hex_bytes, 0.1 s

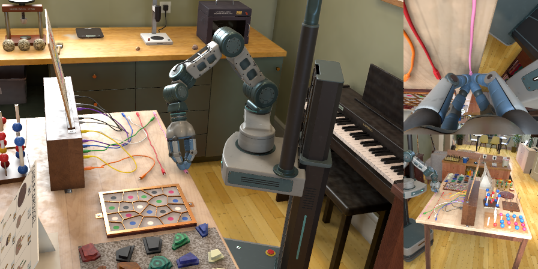R -4 898 1513, 18 88 -45, 88 -34 -32, 0, tips 0 -10 160, 13 0 159, 0 8 158, -10 0 159. Base. Camera 925, 3 45 89, 100 -7 0

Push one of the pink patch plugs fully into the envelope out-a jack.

800800800800800800FFF8008267DD7D38007CD8007D27D382D8007CD800800800
